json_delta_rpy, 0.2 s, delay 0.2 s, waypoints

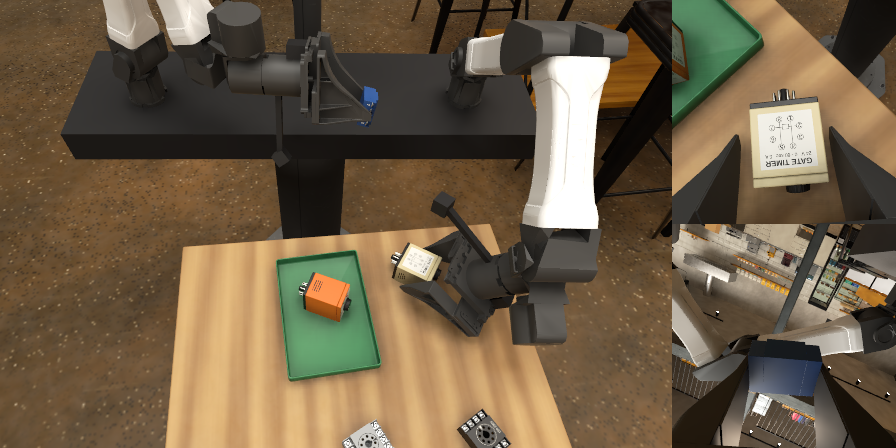R 236 86 181, 10 100 2, -95 10 -28, 51. L 422 169 23, -29 -51 -81, -85 52 -2, 74. Camera 787 14 658, -58 4 -81, 3 100 3

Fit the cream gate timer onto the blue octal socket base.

{"right": {"position": {"x": -0.4, "y": -0.4, "z": -0.7}, "rotation": {"roll": -0.1, "pitch": 0.0, "yaw": 0.0}, "grip": 0.56}, "left": {"position": {"x": -2.2, "y": 1.0, "z": -1.1}, "rotation": {"roll": 0.4, "pitch": 1.0, "yaw": 0.3}, "grip": 0.85}}
